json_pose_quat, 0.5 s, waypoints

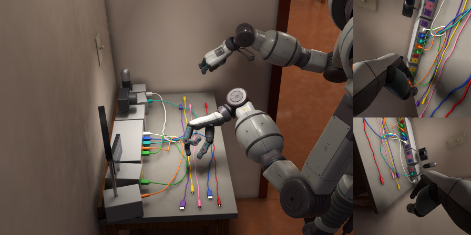R 575 -445 149, 38 -46 -80, 77 64 0, 8, tips 21 38 153, 24 78 155, 8 54 93. L 546 97 93, 14 68 -72, -99 3 -17, 9, tips 21 -37 153, 23 -79 154, 9 -55 93. Base. Camera 327 1274 1084, 19 -80 -57, -98 -21 -4
{"right": {"position": [0.575, -0.445, 0.149], "rotation": [0.282, 0.405, 0.859, -0.134], "gripper": 0.008, "thumb": [0.021, 0.038, 0.153], "index": [0.024, 0.078, 0.155], "middle": [0.008, 0.054, 0.093]}, "left": {"position": [0.546, 0.097, 0.093], "rotation": [0.317, -0.668, 0.644, 0.198], "gripper": 0.009, "thumb": [0.021, -0.037, 0.153], "index": [0.023, -0.079, 0.154], "middle": [0.009, -0.055, 0.093]}, "base": [0.000, 0.000, 0.000]}

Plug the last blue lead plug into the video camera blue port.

{"right": {"position": [0.574, -0.445, 0.149], "rotation": [0.282, 0.405, 0.859, -0.135]}, "left": {"position": [0.474, 0.208, 0.068], "rotation": [0.273, -0.755, 0.538, 0.256], "index": [0.023, -0.078, 0.154]}, "base": [0.000, 0.000, 0.001]}
